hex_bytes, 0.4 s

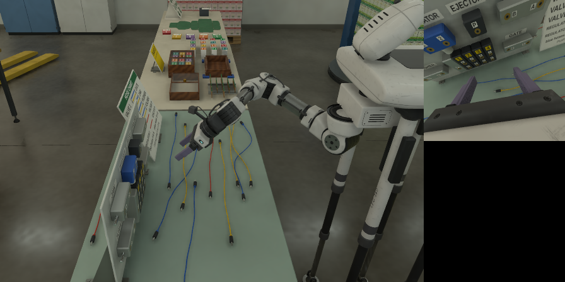R -101 685 1029, -73 68 6, 10 1 100, 81. Base. Camera 939, 1 53 85, 100 -1 0

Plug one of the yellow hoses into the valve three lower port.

787CA698F62C7DA9CDBC7800800800
